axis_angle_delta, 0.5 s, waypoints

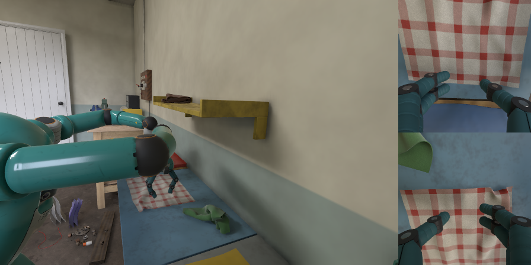R 514 -23 49, 1 0 -100, -100 0 -1, 48, tips 0 -33 145, 12 32 146, -12 31 146. L 515 225 51, 0 -1 -100, -100 2 0, 48, tips 0 33 145, 12 -32 147, -12 -32 147. Base. Camera 335 -725 427, 42 89 -18, 91 -42 4

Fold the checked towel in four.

right position: 1.2 -0.7 -1.7; rotation: -0.36 0.02 0.93 1.3; gripper: 3.8; thumb: 0.0 0.5 0.0; index: 0.0 -0.5 0.0; middle: 0.0 -0.4 0.0
left position: 0.6 -0.2 -1.8; rotation: 0.00 0.02 1.00 1.2; gripper: 3.8; thumb: 0.0 -0.5 0.0; index: 0.0 0.5 0.0; middle: 0.0 0.5 0.0
